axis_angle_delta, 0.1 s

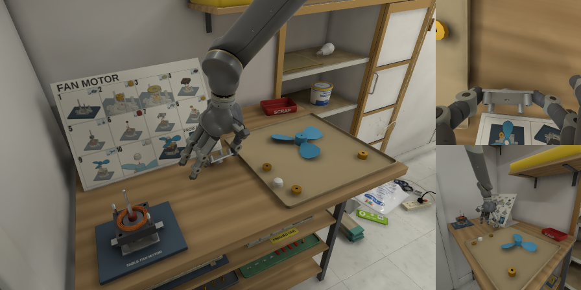R 691 225 46, 14 4 -99, -12 99 2, 72, tips 0 -50 176, 30 101 173, 0 45 178, -30 103 172. Base. Camera 117 463 488, 78 -32 -55, -41 -91 -5

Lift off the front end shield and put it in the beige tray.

position: -0.2 0.1 0.5; rotation: -0.07 1.00 0.00 1.6; gripper: 5.7; thumb: 0.0 0.5 0.0; index: 0.0 0.0 0.0; middle: 0.0 -0.8 -0.1; ring: 0.0 -0.3 0.1
base: 0.0 0.0 0.0
